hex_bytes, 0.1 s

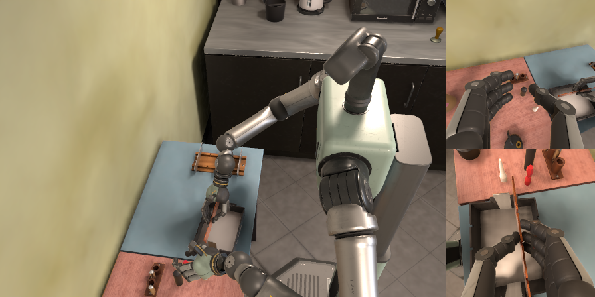R -109 1291 859, -27 82 -50, -94 -11 32, 0, tips 0 -8 144, 23 6 146, 0 6 146, -23 6 146. L -173 1097 582, -72 58 40, 49 1 87, 26, tips 0 23 145, 23 -21 146, 0 -21 146, -23 -21 146. Base. Camera 2208, -4 72 69, 100 5 0

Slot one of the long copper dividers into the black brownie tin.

7D57F58327ED7FA804FFF800800800800800800800800800800800800800800800800800800C9A800800800800800800800800800800800800800800800
